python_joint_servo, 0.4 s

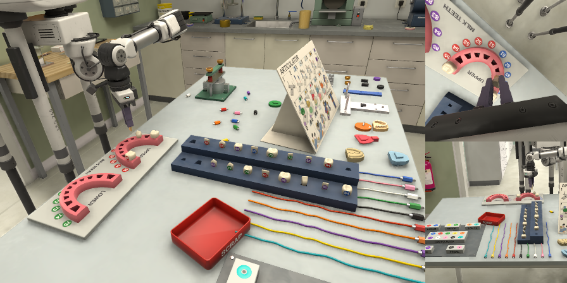R joints -28 108 79 140 -110 -85 -149, 455 -212 106, 1 1 -100, -60 80 0, 14. Torso joints 620. Base. Camera 854 -1025 531, -12 85 -52, 99 12 -5
arm.servo_j([-0.494, 1.880, 1.371, 2.438, -1.915, -1.475, -2.605])
arm.gripper.move(0.014)
torso.move(0.620)
base.move(0.000, 0.000, 0.000)

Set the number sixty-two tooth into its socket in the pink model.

arm.servo_j([-0.493, 1.876, 1.382, 2.439, -1.904, -1.471, -2.605])
arm.gripper.move(0.000)
